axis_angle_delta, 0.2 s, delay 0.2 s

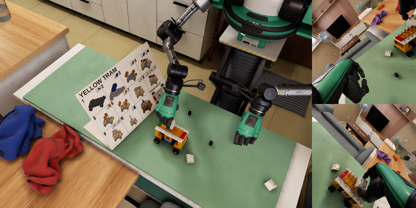R 585 -117 153, 0 0 -100, 98 20 0, 15, tips 15 26 124, 16 66 125, 7 44 63, -10 42 56, -22 41 52. L 501 146 142, 1 -1 -100, -100 -1 -1, 0, tips 18 -37 106, 18 -57 108, 7 -44 74, -9 -40 66, -21 -39 59. Base. Camera 1111 146 1017, -53 -33 -78, -53 85 0

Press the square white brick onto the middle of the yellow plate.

right position: -0.1 0.3 -0.1; rotation: -0.18 -0.06 -0.98 1.3; gripper: 0.0; thumb: 0.2 2.1 -0.6; index: 0.2 -2.0 -0.7; middle: 0.0 0.0 0.0; ring: 0.0 0.0 0.0; little: 0.1 0.0 0.0
left position: 0.0 0.0 0.0; rotation: -0.16 -0.70 -0.70 0.1; thumb: 0.0 0.0 0.0; index: 0.0 0.0 0.0; middle: 0.0 0.1 0.0; ring: 0.0 0.0 0.0; little: 0.0 0.0 0.0
base: 0.0 0.0 0.0
